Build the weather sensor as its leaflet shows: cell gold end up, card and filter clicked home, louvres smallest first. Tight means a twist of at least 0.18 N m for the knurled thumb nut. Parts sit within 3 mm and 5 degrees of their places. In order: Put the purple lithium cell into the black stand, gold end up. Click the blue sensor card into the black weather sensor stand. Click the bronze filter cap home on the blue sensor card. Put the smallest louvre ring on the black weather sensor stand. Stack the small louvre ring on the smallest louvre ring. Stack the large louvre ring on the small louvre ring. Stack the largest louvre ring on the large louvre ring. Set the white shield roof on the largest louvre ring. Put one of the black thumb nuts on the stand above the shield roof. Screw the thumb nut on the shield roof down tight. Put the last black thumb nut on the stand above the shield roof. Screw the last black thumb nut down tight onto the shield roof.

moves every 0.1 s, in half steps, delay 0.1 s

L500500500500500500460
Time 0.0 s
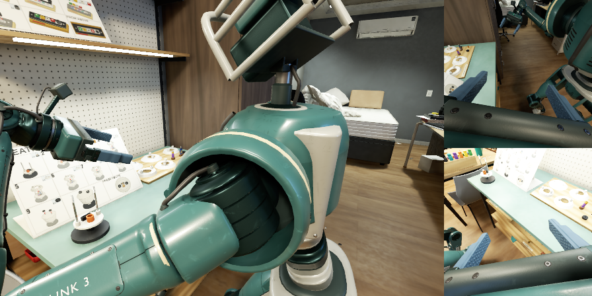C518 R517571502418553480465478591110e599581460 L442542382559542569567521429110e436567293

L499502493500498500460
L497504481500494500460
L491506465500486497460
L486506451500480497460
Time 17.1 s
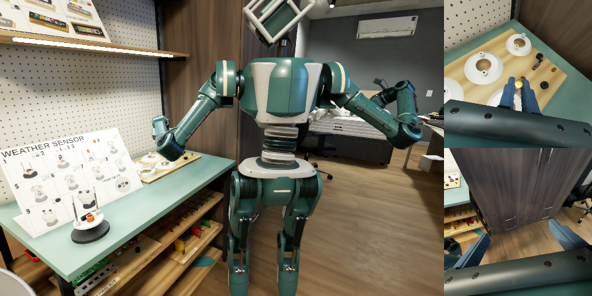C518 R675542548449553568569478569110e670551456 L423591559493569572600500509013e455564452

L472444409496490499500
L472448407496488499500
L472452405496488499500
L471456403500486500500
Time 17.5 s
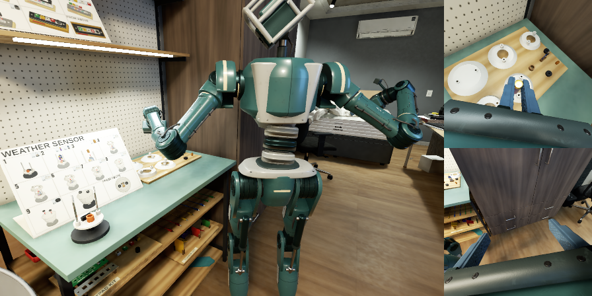C518 R675542548449553568569478569110e670551456 L417579539488572569599500517013e458557439

L473460399502486500500e560508464
L475466396502486500500e563514474
L475470396502484500500e562516480
L476474394504482501500e561518488
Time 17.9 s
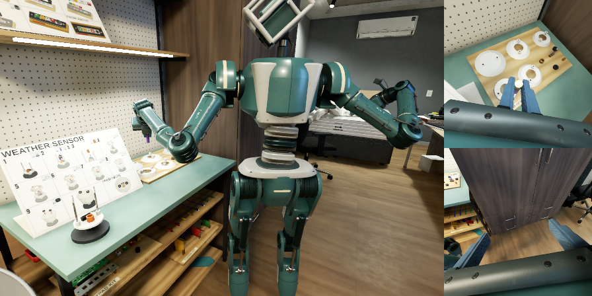C518 R675542548449553568569478569110e670551456 L412570517481571568596500527013e470557430

L478480392506482501500e558510484
L478484392506482501500e554498479
L478488392504482501500e550494481
L480492390506480503500
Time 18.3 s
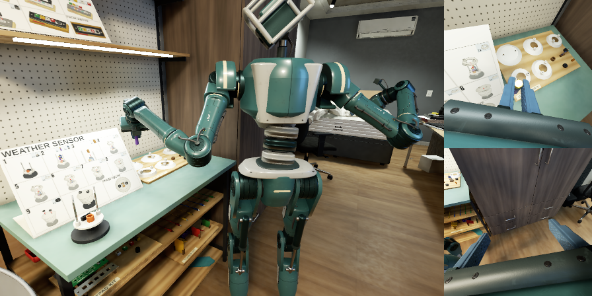C518 R675542548449553568569478569110e670551456 L407565493471568567592500540013e483558426

L480494390506480503500
L480498390504480503500
L482502389504480503500
L484506389504480501500
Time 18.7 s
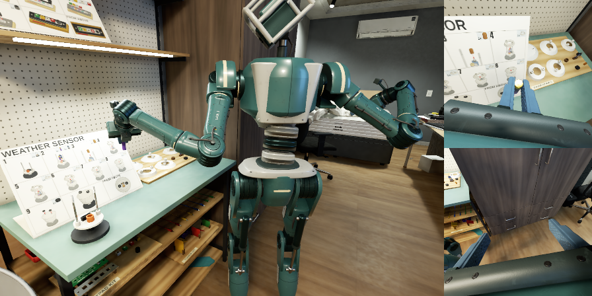C518 R675542548449553568569478569110e670551456 L402564469459564565585500553013e492557423

L484510391502482502500
L484514391502482502500e512496496
L484516391500480502500e506496497
L486522391500480500500e501492494
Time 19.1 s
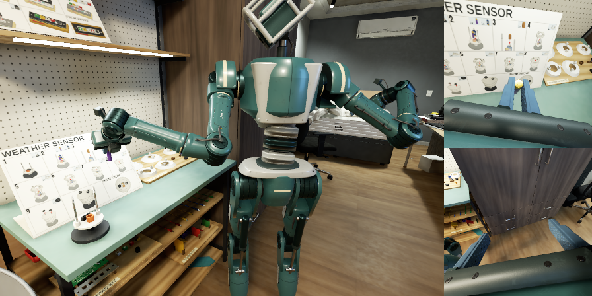C518 R675542548449553568569478569110e670551456 L399567445450562560576500564013e497555421

L488526393498482498500e497488492
L489530397498484498500e491488493
L490534403498484498500e487490494
L492538422498486496500e485494496
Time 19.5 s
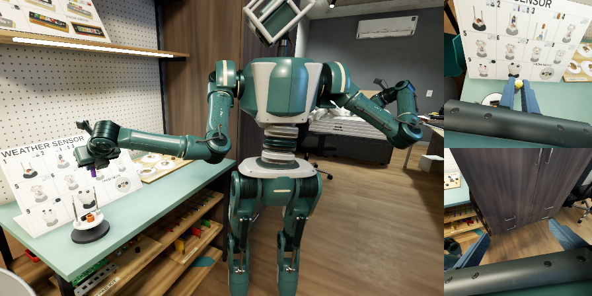C518 R675542548449553568569478569110e670551456 L396573421443563553567500574013e496553420

L495538444498490496500
L496532468498494498500
L498524488
L500514498
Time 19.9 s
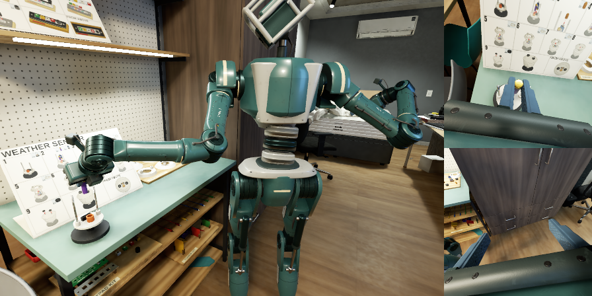C518 R675542548449553568569478569110e670551456 L395580411441564548563499578013e493552419

hold
hold
hold
L502510500
L504522498
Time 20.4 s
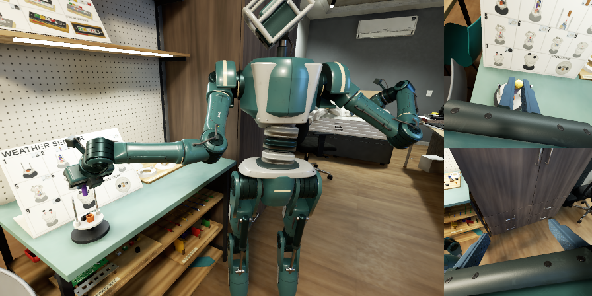C518 R675542548449553568569478569110e670551456 L395581411441565548562499578013e493552420

L504536498
L502546500
L500550500
L500546500
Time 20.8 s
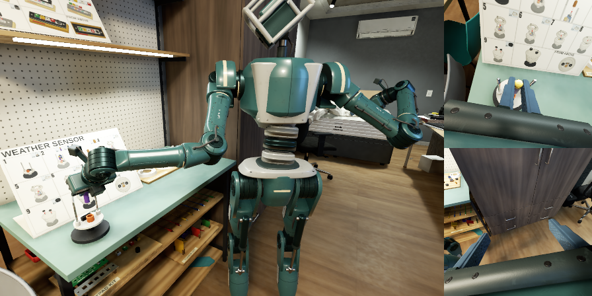C518 R675542548449553568569478569110e670551456 L396589410441565548563499578013e493555421

L500534500
L500520500
L500508500
hold
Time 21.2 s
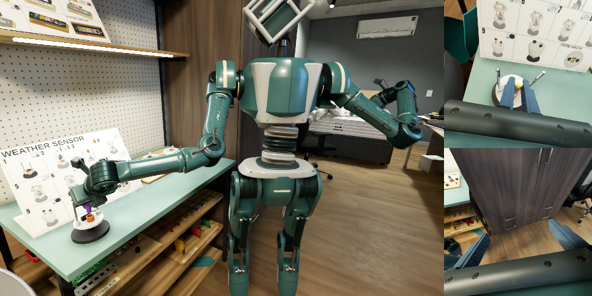C518 R675542548449553568569478569110e670551456 L395596410441565548563499578013e492557423

L500500500
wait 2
L498502500498500500500
L498504500
L500504500498500500500
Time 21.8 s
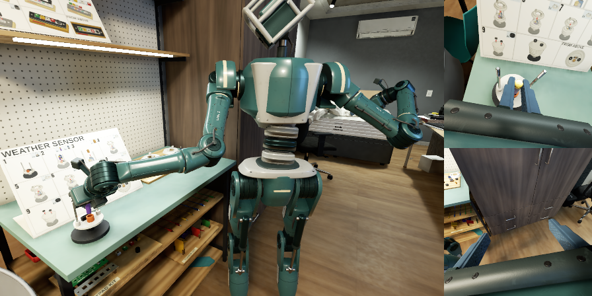C518 R675542548449553568569478569110e670551456 L395597410441565547562500578013e492557423

L500504500
L500506500
L500508500e495508507
L500510502
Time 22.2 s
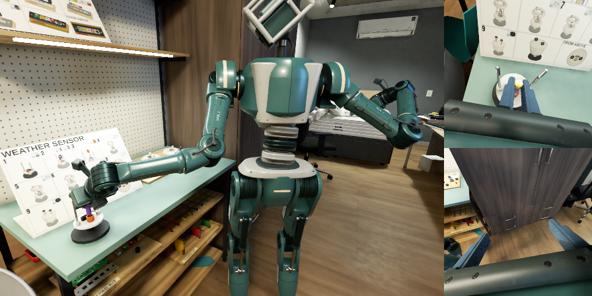C518 R675542548449553568569478569110e670551456 L395598410441565547562501578013e492557423

L500510500
L500510500
L500508500
L500510500
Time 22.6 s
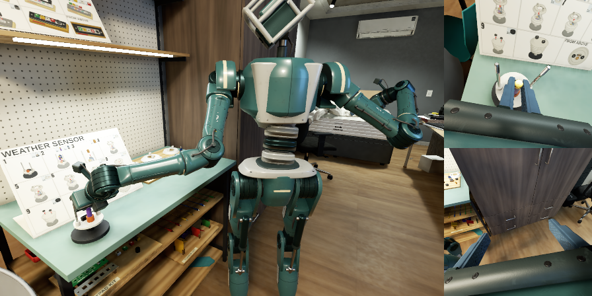C518 R675542548449553568569478569110e670551456 L395600411441565547562501578013e491558424

L500510500
L500510500
L500508500
L500508500
